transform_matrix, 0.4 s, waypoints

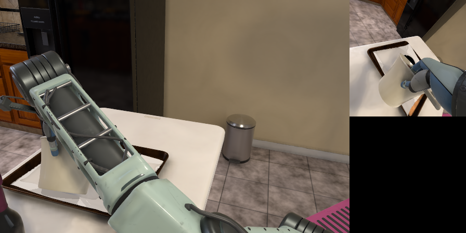R 782 -397 191, 13 9 -99, -40 -91 -13, 0, tips 13 34 104, 19 46 105, 3 42 106, -11 44 101, -23 46 92. Camera 809 227 554, -43 -80 -43, -89 46 3
matrix: 0.908 -0.397 0.129 0.782 -0.410 -0.908 0.088 -0.397 0.082 -0.133 -0.988 0.191; gripper: 0.000; thumb: 0.013 0.034 0.104; index: 0.019 0.046 0.105; middle: 0.003 0.042 0.106; ring: -0.011 0.044 0.101; little: -0.023 0.046 0.092

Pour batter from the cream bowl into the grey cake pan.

matrix: 0.912 -0.389 0.131 0.777 -0.401 -0.912 0.082 -0.386 0.087 -0.127 -0.988 0.206; thumb: 0.011 0.061 0.090; index: 0.016 0.029 0.096; middle: 0.003 0.036 0.102; ring: -0.010 0.043 0.100; little: -0.022 0.043 0.091
